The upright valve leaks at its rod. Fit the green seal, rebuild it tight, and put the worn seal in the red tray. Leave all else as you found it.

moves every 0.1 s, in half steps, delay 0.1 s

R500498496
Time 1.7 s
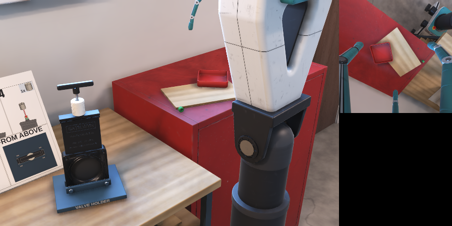C527 R535589571500600500427500431175t500404700i583548700m417548700e622531543

R491496486500502500500t500506500i495497500m505497500
R477494472t500512500i490494500m510494500
R453490448500506500500t500512500i490494500m510494500
R432486425500508500500t500511500i491495500m509495500
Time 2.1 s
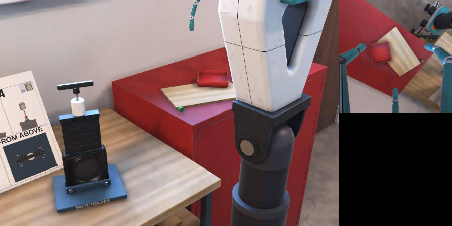C527 R534589568500600500427500432159t500414700i575543700m425543700e621531544

R415484404500512500500t500511500i490495500m510495500
R406482393500512500500t500511500i491495500m509495500
R400482387500514500500t500511500i491495500m509495500
R398480386500514500500t500511500i491494500m509494500e400506530
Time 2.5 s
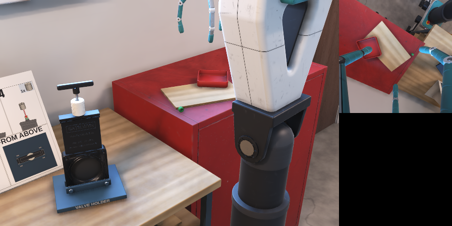C527 R518587552500600500422500437128t500430700i561536700m439536700e607534550

R396480385500514500500t500511500i491494500m509494500e390502527
R397480383500514500500t500511500i490494500m510494500e381496522
R397482383500514500500t500511500i490495500m510495500e380478517
R397484383499514502500t500511500i490495500m510495500e379474510
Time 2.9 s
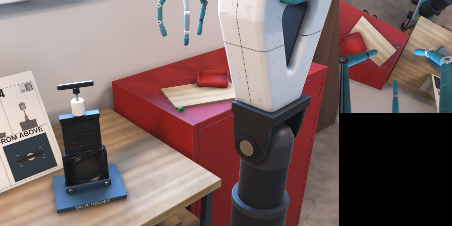C527 R503584536500600501418501443102t500444700i550529700m450529700e592534554

R397484383499514502500t500510500i490494500m510494500e376458504
R398490382497514501500t500505500i496497500m504497500e375458496
R397494383500514500500t500503500i496498500m504498500
R397496383500514500500t500513498i485491498m515491498
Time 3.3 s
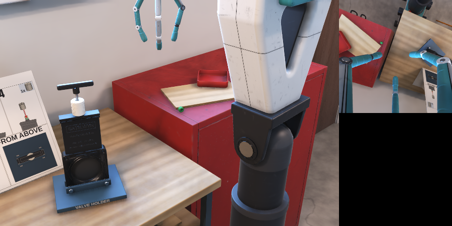C527 R483582516500600500413501451079t500455700i540523700m460523700e564526554

R397500383499514502500t500501500i498499500m502499500
R397502383499514502500
R399504384499514502500
R397504383499514502500
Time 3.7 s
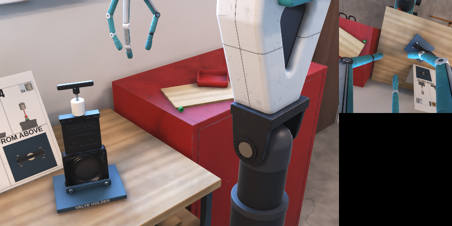C527 R468583500501600500410501457073t500457700i537521700m463521700e546525550

R397504383499514502500
R397504383499514502500
R401506388499512502500e389494424
R407504394501512503500
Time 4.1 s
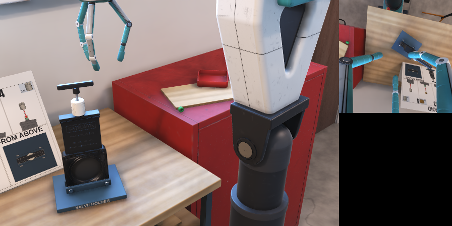C527 R451584482501600500407501464075t500456700i538522700m462522700e524525540

R421504410501510503500
R440504429502508501500
R461502454
R479498475499502502500
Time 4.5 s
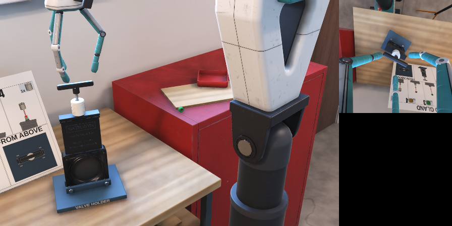C527 R438585468501600501405501469075t500456700i538522700m462522700e507524526

hold
hold
hold
hold
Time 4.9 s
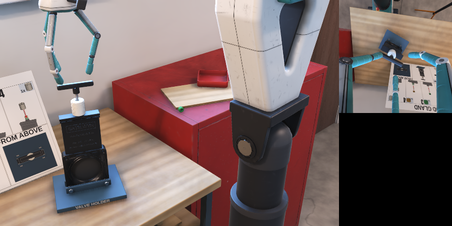C527 R437585467500600500405500470075t500456700i538522700m462522700e506524526

hold
R499498493
hold
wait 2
R500498496
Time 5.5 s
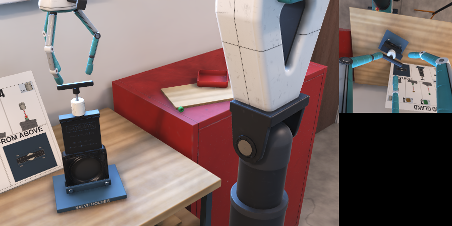C527 R437585466500600500405500470075t500456700i538522700m462522700e506524525

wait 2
R503508490500502500500
R503520486
R503534486
R503540490
R502542496
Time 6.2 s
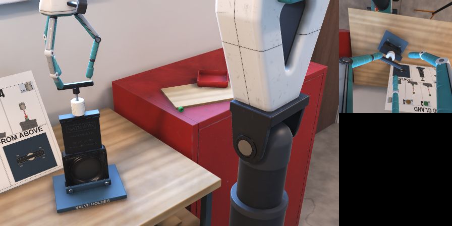C527 R437588465500600500404500471075t500456700i538522700m462522700e506526525

R501538498502498501500
R504528497500480500500
R507514495500462500500
R509504496500450500500
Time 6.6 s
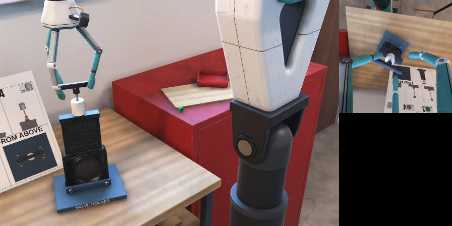C527 R437594465500600500406500466075t500456700i538522700m462522700e506529525

R511500497500448500500
R511498497500450500500
R508498502502450501500
R509498505502446501500t500498500
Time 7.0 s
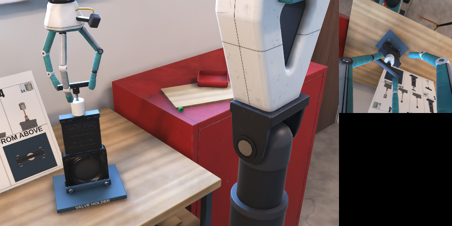C527 R439594464500600500417500444075t500457700i538522700m460522700e507530526

R508498506502442501500
R510498507500434500500e509496509
R510498507500428500500e509496509
R511498506500420500500t500497500e509496509
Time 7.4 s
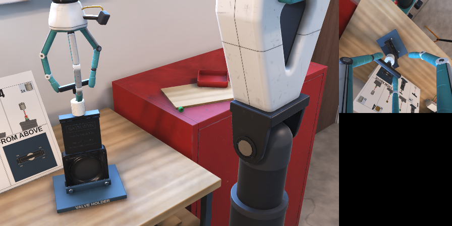C527 R441594465500600500439500421075t500457700i538522700m461522700e508530527

R510498503500412500500e504498505
R508498498500400500500e504498505
R501498494500396500500
R483498493500426500500
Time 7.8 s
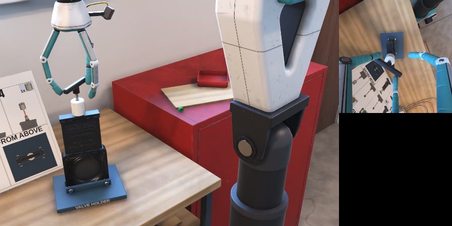C527 R442594466500600500490500401077t500454700i538522700m461522700e509529528

R462498491502466501500t500501500
R446498478502502501500
R443498458502518501500t500503500
R461498438500526500500
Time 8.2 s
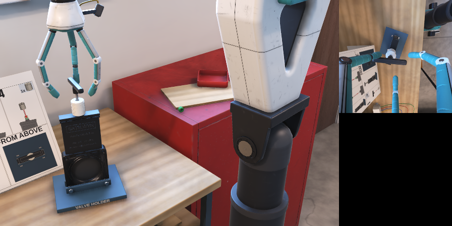C527 R437594464500600500510500401077t500453700i538522700m461522700e504529523

R487498427500530500500t500503499
R521498436500532500500t500503499
R547498459500532500500t500504499
R557496499500532500500
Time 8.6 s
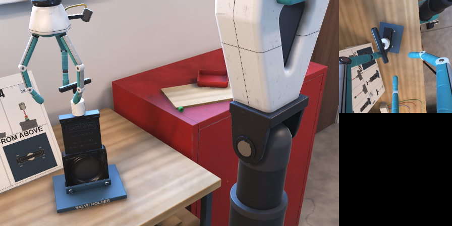C527 R434594456500600500496500400077t500454699i538522700m461522700e500529518

R552498535500532500500
R521498563500532500500
R486498572500532500500t500497501
R448498558500532500500t500495501e504494505
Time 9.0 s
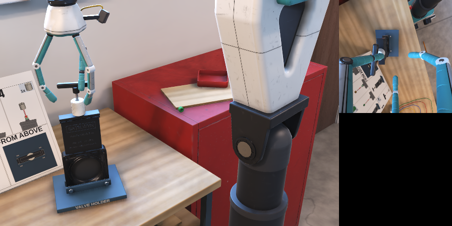C527 R441594458500600500478500402072t500461698i538522700m461522700e505529524

R425498530500532500500e476492473
R422498490500532500500t500497501e458488452
R433498455500532500500e452492442
R467498435502530501500e464500453
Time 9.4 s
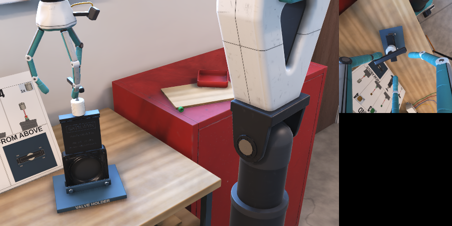C527 R432594465500600499461500408077t500454700i538522700m461522700e503528522

R504498434502530501500e476500469
R538498455502530501500
R558498486500532500500t500504499
R557498524500532500500
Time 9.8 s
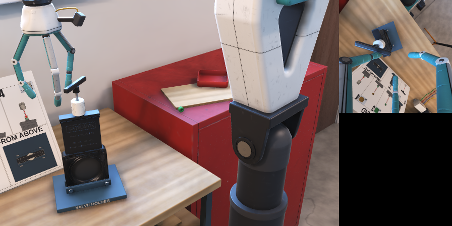C527 R429594456500600500446500416077t500454700i538522700m461522700e498528516

R541496558500534500500
R505498575500532500500t500497500
R469498574498532499500
R438498548500532500500t500496501
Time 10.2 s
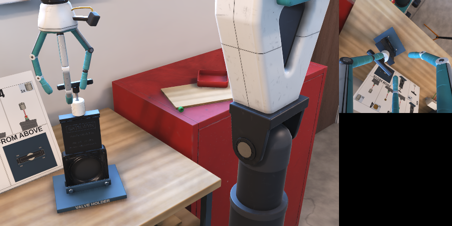C527 R436594462500600500431500427074t500458699i538522700m461522700e504528524

R423498516500532500500
R432498475502532501500t500499500
R453498448502530501500
R492498439502530501500t500503500
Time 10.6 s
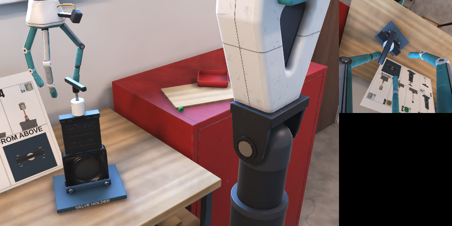C527 R426594468500600500419500441078t500452700i538522700m461522700e501528520

R528498444500530500500t500504500
R554498475500532500500t500504500e522500527
R566498508500532500500
R553498549500534500500t500499500
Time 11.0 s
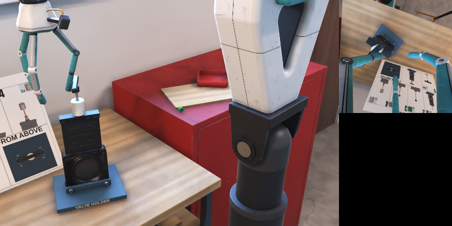C527 R428593460500600500409500458074t500459700i538522700m461522700e500528519

R528498574500532500500
R490498578500532500500t500496500
R457498568500532500500
R433498532500532500500t500498500
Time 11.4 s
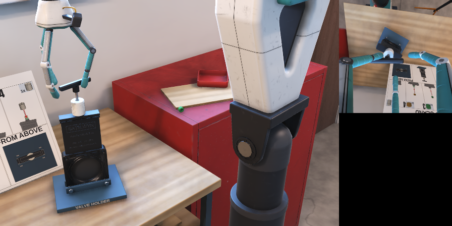C527 R432593471500600500403500475076t500455700i538522700m461522700e506529525

R428498495500532500500
R449498459500530500500
R479498439502530501500t500503499
R520498442502530501500t500504499
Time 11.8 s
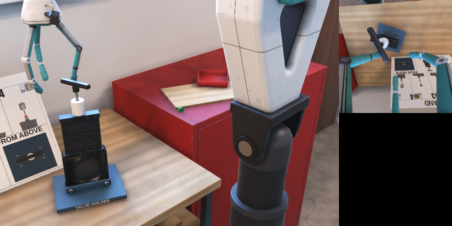C527 R422593471501600500400501493078t500452700i538522700m461522700e500528518

R552498458502532501500e512500516
R570498497500532500500e535500544
R569498532500532500500
R547498557498530499500t500497501
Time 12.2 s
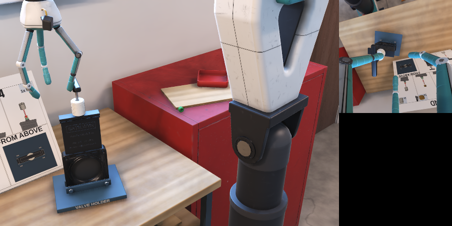C527 R428593465500600501400500508074t500459698i538522700m461522700e501528520

R521498563500526500500t500497501
R500498555500520500500t500497501
R489498537500516500500t500499500
R499498506
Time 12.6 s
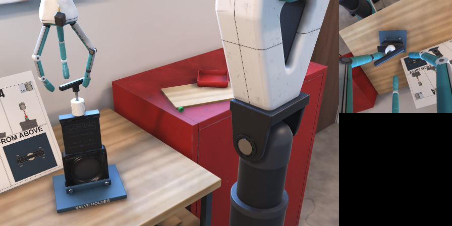C527 R433593475500600500403500523076t500455700i538522700m461522700e508529527

R513498480t500501500
R528498461
R533496456
R525496466
